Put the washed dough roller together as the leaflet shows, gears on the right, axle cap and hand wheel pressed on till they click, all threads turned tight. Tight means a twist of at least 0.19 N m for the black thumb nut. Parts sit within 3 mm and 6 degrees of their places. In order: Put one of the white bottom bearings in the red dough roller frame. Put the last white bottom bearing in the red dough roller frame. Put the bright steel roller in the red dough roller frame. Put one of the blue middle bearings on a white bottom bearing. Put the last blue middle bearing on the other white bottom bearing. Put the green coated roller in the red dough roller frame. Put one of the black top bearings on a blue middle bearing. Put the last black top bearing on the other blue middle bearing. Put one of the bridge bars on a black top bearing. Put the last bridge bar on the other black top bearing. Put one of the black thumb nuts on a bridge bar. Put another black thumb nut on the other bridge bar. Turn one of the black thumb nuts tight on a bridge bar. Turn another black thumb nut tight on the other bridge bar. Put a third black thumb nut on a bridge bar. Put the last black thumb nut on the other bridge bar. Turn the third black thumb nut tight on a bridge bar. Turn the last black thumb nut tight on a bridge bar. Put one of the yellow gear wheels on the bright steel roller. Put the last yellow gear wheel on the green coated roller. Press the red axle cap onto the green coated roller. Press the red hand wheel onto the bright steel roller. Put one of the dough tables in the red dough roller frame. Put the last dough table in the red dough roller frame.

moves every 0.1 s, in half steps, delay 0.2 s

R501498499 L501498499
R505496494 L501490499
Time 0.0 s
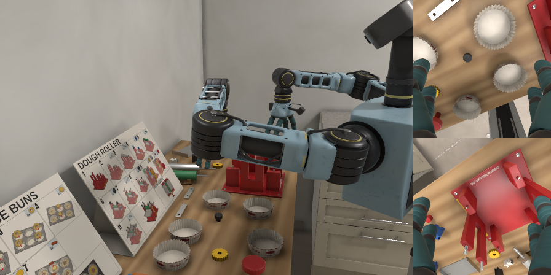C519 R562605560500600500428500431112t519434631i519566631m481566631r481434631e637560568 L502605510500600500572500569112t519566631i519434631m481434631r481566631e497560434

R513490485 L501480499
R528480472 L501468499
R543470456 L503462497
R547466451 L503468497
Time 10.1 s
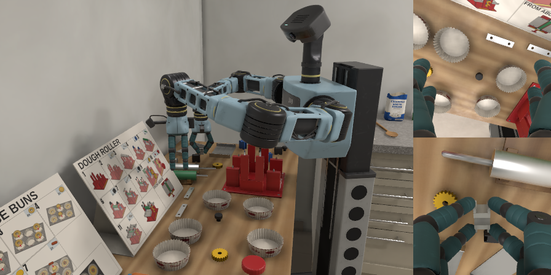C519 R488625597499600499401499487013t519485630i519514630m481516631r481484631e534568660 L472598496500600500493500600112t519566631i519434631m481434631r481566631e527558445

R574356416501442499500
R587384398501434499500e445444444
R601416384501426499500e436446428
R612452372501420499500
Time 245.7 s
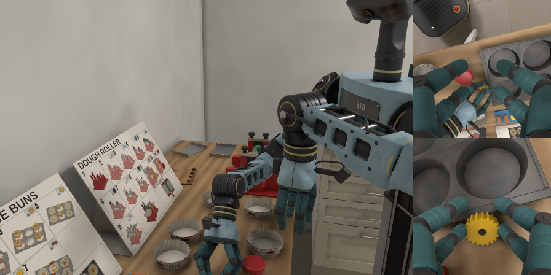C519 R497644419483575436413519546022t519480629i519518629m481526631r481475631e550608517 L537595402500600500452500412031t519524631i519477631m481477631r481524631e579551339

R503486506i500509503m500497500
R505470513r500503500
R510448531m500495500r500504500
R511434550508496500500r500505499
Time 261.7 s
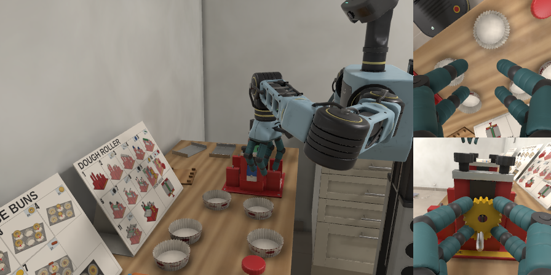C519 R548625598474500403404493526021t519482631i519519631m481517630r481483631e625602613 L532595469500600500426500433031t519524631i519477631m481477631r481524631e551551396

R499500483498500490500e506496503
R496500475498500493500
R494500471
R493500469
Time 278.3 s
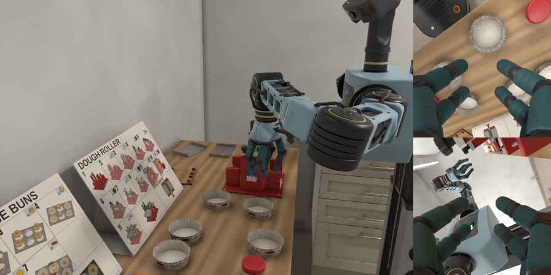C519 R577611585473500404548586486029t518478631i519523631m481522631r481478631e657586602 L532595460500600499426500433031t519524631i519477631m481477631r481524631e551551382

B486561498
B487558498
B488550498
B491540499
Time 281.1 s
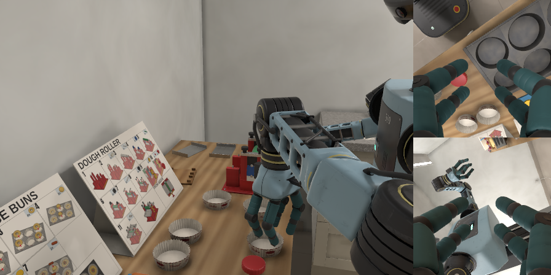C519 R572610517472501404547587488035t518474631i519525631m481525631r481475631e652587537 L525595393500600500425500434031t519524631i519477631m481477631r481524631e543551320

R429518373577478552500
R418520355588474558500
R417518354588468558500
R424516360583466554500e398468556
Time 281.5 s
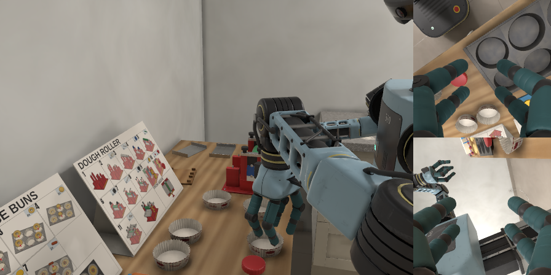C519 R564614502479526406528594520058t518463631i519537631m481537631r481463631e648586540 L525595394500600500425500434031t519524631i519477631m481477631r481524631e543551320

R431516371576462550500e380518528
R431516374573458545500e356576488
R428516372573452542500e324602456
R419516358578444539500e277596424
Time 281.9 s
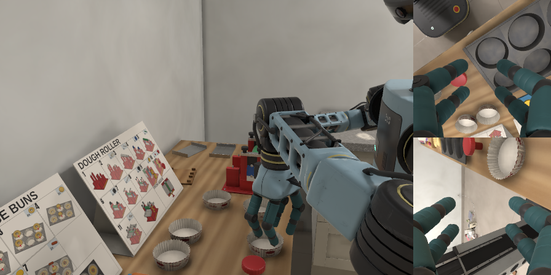C519 R552618480485560421495579561059t518463631i519537631m481537631r481463631e631588545 L525595393500600500425500434031t519524631i519477631m481477631r481524631e543551320

R411516345584434536500e242560397
R405518337586424530500e226516364
R406520333586416524500e238474333
R414520340583416516500
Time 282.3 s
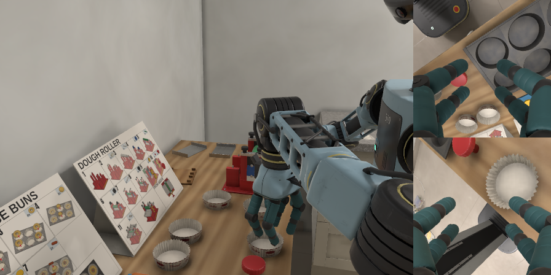C519 R539622459492584446460546579059t518463631i519538631m481537631r481463631e595601531 L525595394500600500425500434031t519524631i519477631m481477631r481524631e543551320

R421520352576420512500
R440514382561436507500
R458508416546452506500
R477502452527472506500
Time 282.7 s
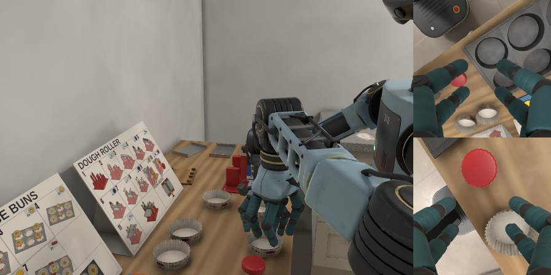C519 R525627435501599484424511564059t518463631i519538631m481537631r481463631e563591502 L525595393500600500425500434031t519524631i519477631m481477631r481524631e543551320

hold
R497500494
hold
hold
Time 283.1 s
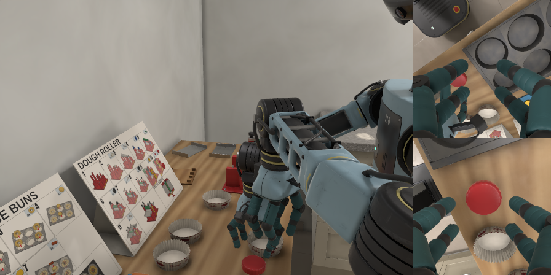C519 R521627427500600500415500552059t518463631i519538631m481537631r481463631e558587492 L525595393500600500425500434031t519524631i519477631m481477631r481524631e543551320

hold
hold
hold
hold
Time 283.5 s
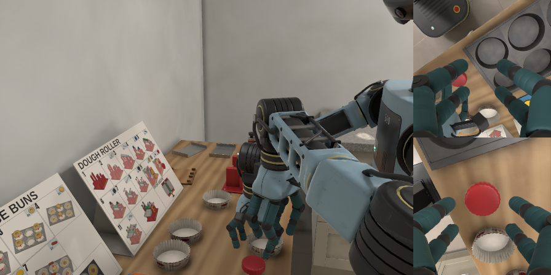C519 R521628427500600500415500552059t518463631i519538631m481537631r481463631e558587492 L525595393500600500425500434031t519524631i519477631m481477631r481524631e543551320

R503500503
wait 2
R502514504
R502530504499500499500
R502550504
R503562503
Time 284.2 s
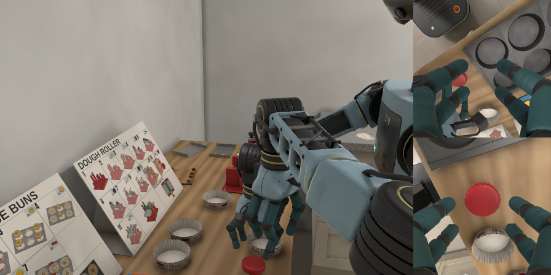C519 R521629428500600500415500552059t518463631i519538631m481537631r481463631e559588493 L525595393500600500425500434031t519524631i519477631m481477631r481524631e543551320

R503562503
R503552503
R503534503
R503518503
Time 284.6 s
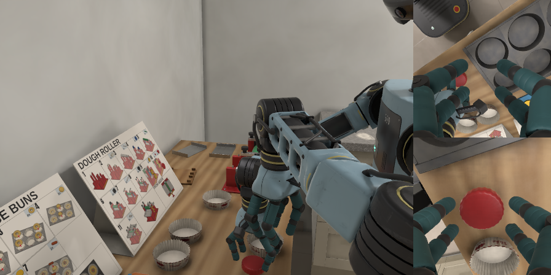C519 R521639428501600500415501552059t518463631i519538631m481537631r481463631e561591493 L525595393500600500425500434031t519524631i519477631m481477631r481524631e543551320

hold
hold
hold
R503500500t500506500i500494500m500494500r500506500
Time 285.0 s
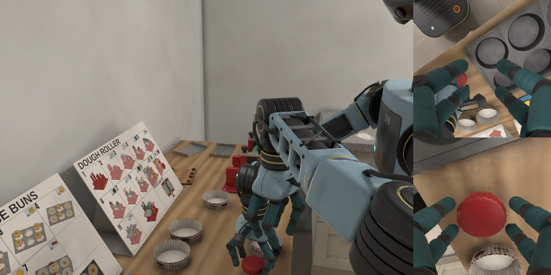C519 R521641428500600500415500552059t518463631i519538631m481537631r481463631e561592493 L525595393500600500425500434031t519524631i519477631m481477631r481524631e543551320

R501502499t500512500i500488500m500488500r500512500
Rt500511500i500488500m500488500r500512500
Rt500503499i500495499m500495499r500505499
R503500500t500505498i500491498m500492498r500507498
Rt500508498i500486497m500487497r500511498
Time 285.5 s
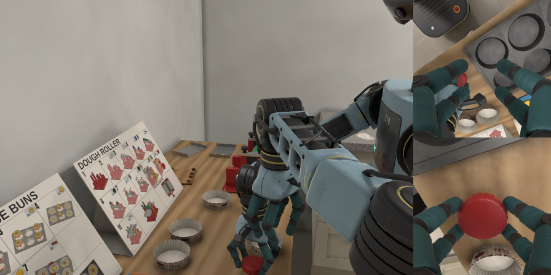C519 R521641428500600500415500552045t518470631i519531631m481530631r481471631e561592492 L525595393500600500425500434031t519524631i519477631m481477631r481524631e543551320

Rt500508498i500487497m500488497
R504496501
R504488501i500488498r500510498
R503476503
R504454504
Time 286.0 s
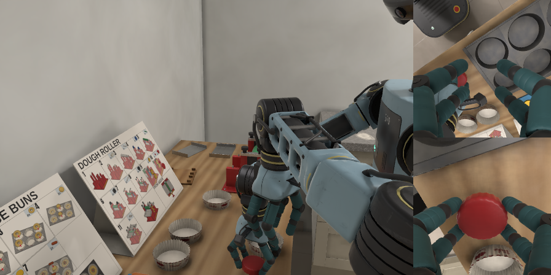C519 R521641427500600500415500552043t518471631i519530631m481529631r481471631e561592493 L525595393500600500425500434031t519524631i519477631m481477631r481524631e543551320

R512434505e486476509
R540418515e486468530
R571412527e484452556
R599410537e484432577
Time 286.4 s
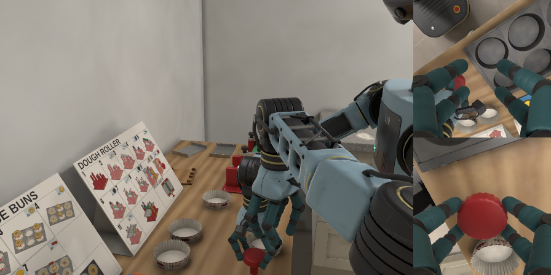C519 R522633428500600499415500552043t518471631i519530631m481529631r481471631e560589494 L525595393500600500425500434031t519524631i519477631m481477631r481524631e543551320

R615412543e484410583
R615418543e488406578
R607428541e491406563
R584446533e496426545
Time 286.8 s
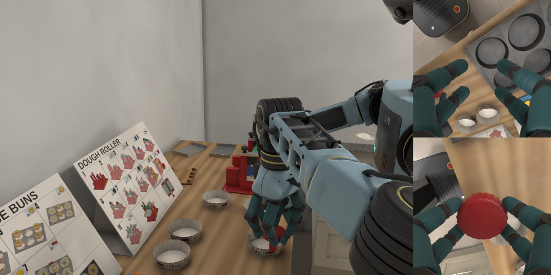C519 R538619433498600499414499552043t518471631i519530631m481529631r481471631e558578507 L525595393500600500425500434031t519524631i519477631m481477631r481524631e543551320

R560462523e498446528
R536478514e499468516
hold
hold
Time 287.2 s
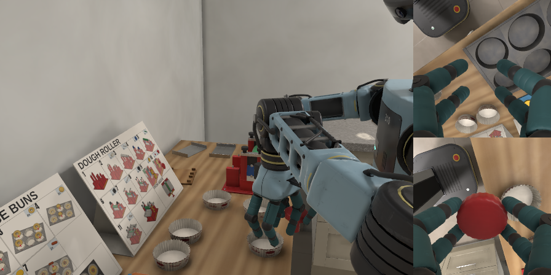C519 R549612438499600499415500552043t518471631i519530631m481529631r481471631e557568513 L525595393500600500425500434031t519524631i519477631m481477631r481524631e543551320

hold
hold
B500499500
B500492500
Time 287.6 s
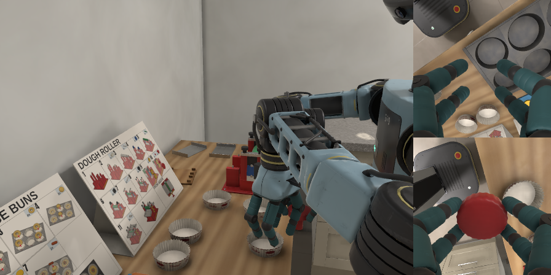C519 R549611438500600500415500552043t518471631i519530631m481529631r481471631e557567513 L525595393500600500425500434031t519524631i519477631m481477631r481524631e543551320

B501479500
B501463500
B502450499
B502442499
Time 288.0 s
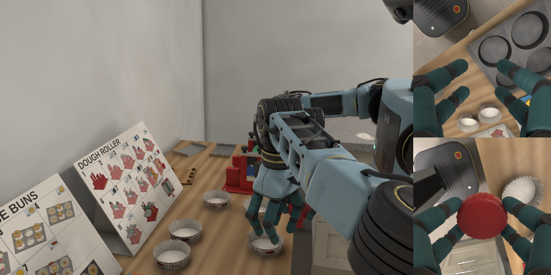C519 R551611444500600500415500552043t518471631i519530631m481529631r481471631e559567521 L527595399500600501425501434031t519524631i519477631m481477631r481524631e544551328

B502440499
B502442500
B502449500
B501459500
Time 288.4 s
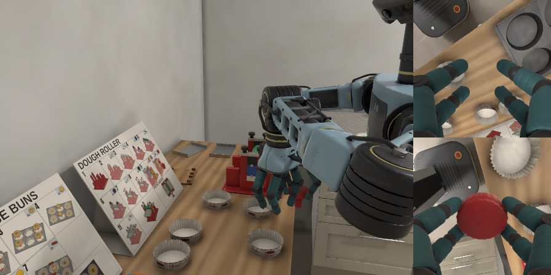C519 R557611470500600499415501552043t518471631i519530631m481529631r481471631e565567545 L533595425500600500425500434031t519524631i519477631m481477631r481524631e550551351

B500474499
B500488500
B501492500
B503484500
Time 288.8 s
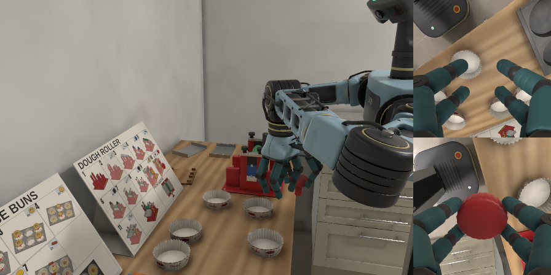C519 R560611482500600499415501552043t518471631i519530631m481529631r481471631e568567556 L536595438500600499425500434031t519524631i519477631m481477631r481524631e553551363

B505472500
B506461500
B507451500
B509443500
